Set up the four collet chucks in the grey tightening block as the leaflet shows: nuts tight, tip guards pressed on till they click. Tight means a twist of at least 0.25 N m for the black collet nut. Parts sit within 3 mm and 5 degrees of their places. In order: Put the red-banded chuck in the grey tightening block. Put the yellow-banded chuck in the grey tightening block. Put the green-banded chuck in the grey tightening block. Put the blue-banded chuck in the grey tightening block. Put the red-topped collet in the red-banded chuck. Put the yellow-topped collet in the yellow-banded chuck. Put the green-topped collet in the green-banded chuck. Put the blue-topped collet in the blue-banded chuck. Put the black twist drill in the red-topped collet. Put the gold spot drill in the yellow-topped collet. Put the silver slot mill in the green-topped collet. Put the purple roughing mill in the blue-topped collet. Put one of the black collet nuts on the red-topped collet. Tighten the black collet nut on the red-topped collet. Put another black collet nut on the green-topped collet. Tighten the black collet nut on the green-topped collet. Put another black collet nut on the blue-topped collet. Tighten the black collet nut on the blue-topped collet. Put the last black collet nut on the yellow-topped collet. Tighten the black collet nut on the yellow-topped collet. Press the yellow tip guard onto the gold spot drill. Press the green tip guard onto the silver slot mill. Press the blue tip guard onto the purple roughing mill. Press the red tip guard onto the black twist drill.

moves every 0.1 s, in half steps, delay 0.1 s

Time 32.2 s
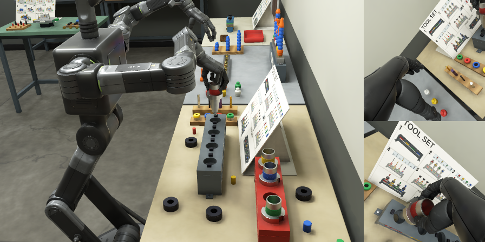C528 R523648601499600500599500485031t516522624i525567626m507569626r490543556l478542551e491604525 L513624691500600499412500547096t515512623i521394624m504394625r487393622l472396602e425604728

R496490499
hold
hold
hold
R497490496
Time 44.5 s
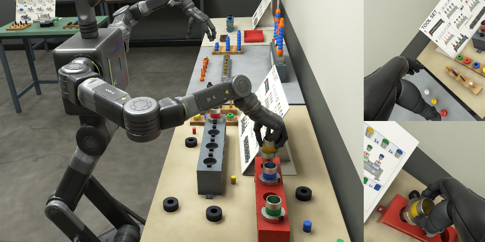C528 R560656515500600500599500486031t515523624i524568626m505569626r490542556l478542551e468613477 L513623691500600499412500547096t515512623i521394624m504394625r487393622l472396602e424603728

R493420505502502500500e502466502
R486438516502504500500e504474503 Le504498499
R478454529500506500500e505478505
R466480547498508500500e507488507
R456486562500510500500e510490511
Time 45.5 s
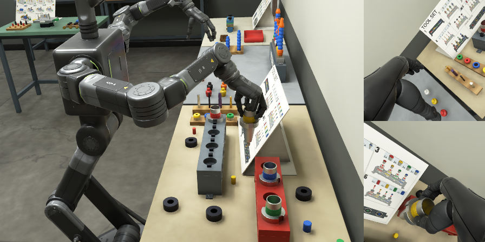C528 R544645540500600500596500472031t515523624i524568626m504569626r490542556l478542551e474606484 L513623691500600499412500547096t515512623i521394624m504394625r487393622l472396602e424603728

R430494598500516502500t502537485r499501499e542492559
R434494594500516502500e543494565
R437496587500516500500e539488567
R442496578500514500500e533472566
R450494567500512500500e526454563 Le502502500
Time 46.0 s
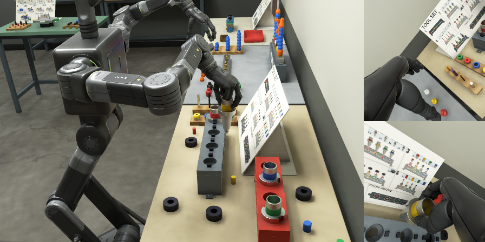C528 R527646566500600500591500458031t514523624i524568626m504569626r490543556l478542551e484604499 L513624691500600499412500547096t515512623i521394624m504394625r487393622l472396602e425604728

R459492554500510502500e520452558
R467490543500508500500e512450547
R477500527e507464535
R484502516500504500500e505480524
R493498507e502486514
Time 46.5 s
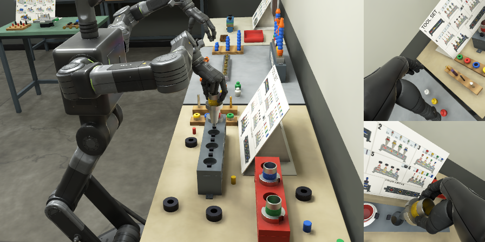C528 R520647576500600500588500453031t514523624i524568626m504569626r490543556l478542551e487595509 L513624691500600499412500547096t515512623i521394624m504394625r487393622l472396602e425604728

Re501490506
hold
hold
hold
hold
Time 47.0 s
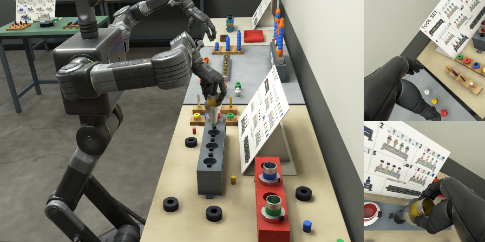C528 R520648576500600500588500452031t514523624i524568626m504569626r490543556l478542551e487594510 L513623691500600499412500547096t515512623i521394624m504394625r487393622l472396602e425604728

R496490499
hold
hold
R496514499496498501500e502490512
R494540501490496499500e505490526
R494570503486496500500e512512533
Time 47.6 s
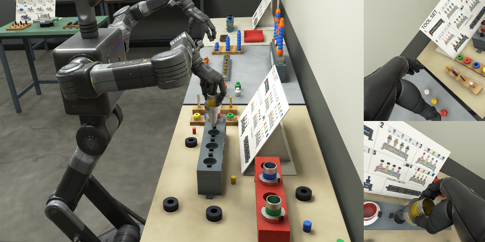C528 R519651576500600498588499453031t514523624i524568626m504569626r490543556l478542551e487594511 L513623691500600499412500547096t515512623i521394624m504394625r487393622l472396602e425604728

R496580503488496500500e515532534
R496576503492498499500e512534529
R498556498e507526519
R497524496 Le502500500
R496502499
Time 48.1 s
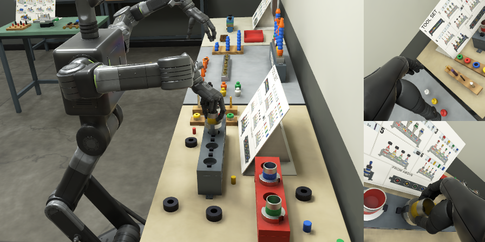C528 R519670577500600490589495455031t514523624i524568626m504569626r490543556l478542551e490601516 L513624691500600499412500547096t515512623i521394624m504394625r487393622l472396602e425605728

Ri497479492m501481491
R496494499
hold
R500490498498500500500
R502494498
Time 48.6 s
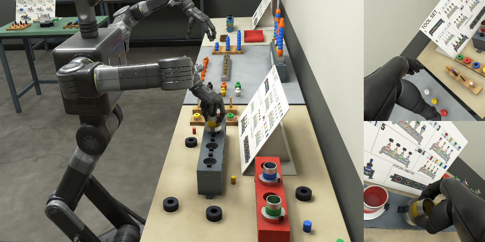C528 R519670577500600491589495455031t514523624i524567625m506569626r490543556l478542551e490600517 L513624691500600499412500547096t515512623i521394624m504394625r487393622l472396602e425604728

R502500498498502502500
R500504498
R498506498
R498506498
R496506499
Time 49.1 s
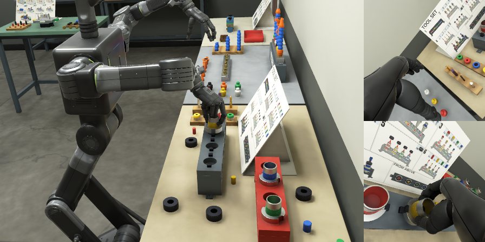C528 R520672577499599489589496454031t514523624i524567625m506569626r490543556l478542551e490602518 L513624691500600499412500547096t515512623i521394624m504394625r487393622l472396602e425604728

R496506499
R498502500t505538485i496480493
hold
hold
hold
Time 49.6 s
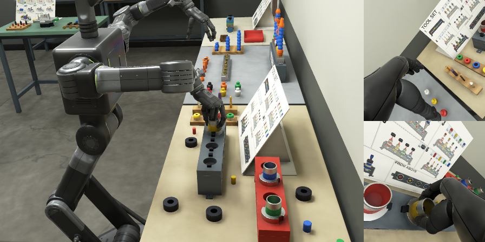C528 R520675577499599490589496454031t514523624i523568625m505569626r490543556l478542551e490603518 L513623691500600499412500547096t515512623i521394624m504394625r487393622l472396602e425604728

R498500498t502520495i499489497m501490496
Rt499500500i501500500m500499500
Rt500499500i500501500m500501500
Rt500499500i499502500m500501500
Rt500499500i499502500m500502500
Rt500498500i499502500m500502500
Rt501493499i500508499m500508499r500499504l500499503
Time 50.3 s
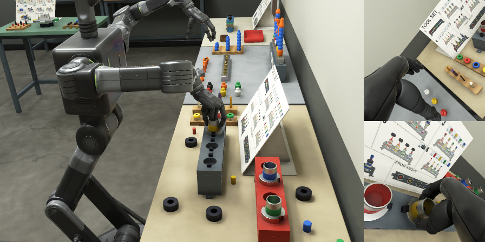C528 R520675577499599490589496454037t513520624i524571626m505572626r490543556l478542551e490603518 L513624691500600499412500547096t515512623i521394624m504394625r487393622l472396602e425604728

Rt501489500i500512500m500512499r500499503
Rt501487500i500516500m501515499r500498506l501498506
Rt501490500r500499504l501499503
Rt501495500r500500504l500500503
Rr500501503l500500502
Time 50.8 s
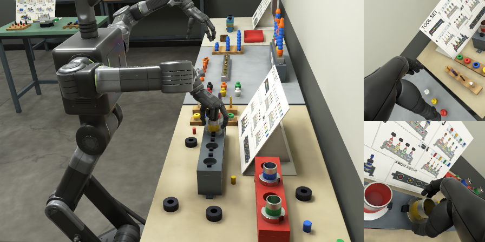C528 R520675577499599489589496454070t515504624i523589625m506589625r490541563l478540557e490603518 L513623691500600499412500547096t515512623i521394624m504394625r487393622l472396602e425604728

Rr500500502
Rr500500502l501500501
Rl501500501
R498496498r500499501
R498494498r500499501
R500492498l500499501
R500480498
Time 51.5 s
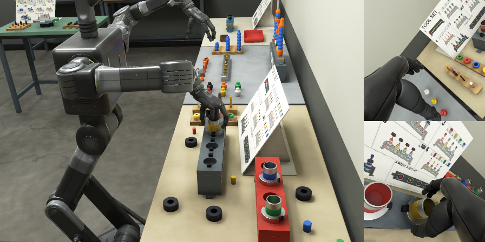C528 R519674577499599489589496454070t515504624i523589625m506589625r490540566l479540559e490603518 L513623691500600499412500547096t515512623i521394624m504394625r487393622l472396602e425604728

R500460498
R499436494
R502418486500498500500
R507418465500494500500
R516438435502490500500e470460429
